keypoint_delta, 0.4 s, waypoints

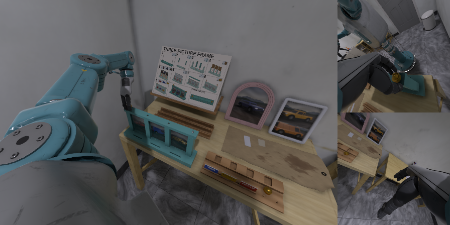R 468 323 -133, 0 100 0, 77 0 64, 96, tips 15 -12 123, 21 106 124, 4 106 125. L -205 411 559, 0 100 0, -17 0 99, 38, tips 14 -20 124, 22 -73 124, 5 -74 124. Base. Head 51 39. Camera 606, 0 63 77, 100 0 0

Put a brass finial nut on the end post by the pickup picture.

R500500500t500500500m500500500 L501500498499500497498500505t502497500i499501501m500500500 B500500500
